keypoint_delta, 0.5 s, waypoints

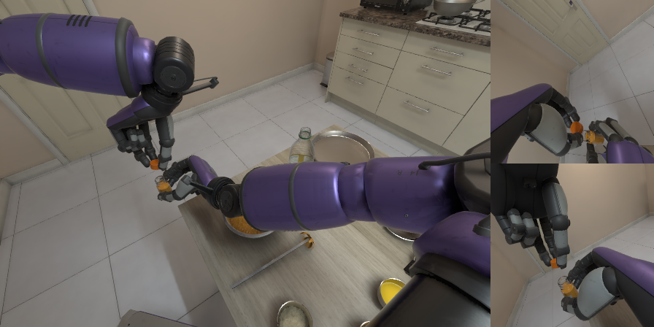R -319 583 468, -87 49 0, 0 1 100, 35, tips 26 51 217, 41 111 220, 11 113 219, -18 74 99, -39 73 89. L -321 468 489, -13 96 -25, 87 0 -49, 28, tips 26 -53 217, 42 -109 219, 11 -107 218, -18 -75 98, -39 -73 89. Camera 679, -5 72 70, 100 7 0

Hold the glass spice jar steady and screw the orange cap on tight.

R500500502501502517502501487t503525493i498486496m499487495r500501500l501500500 L503512497482498501508498486t502477494i498513496m499509497r500500499l501501500
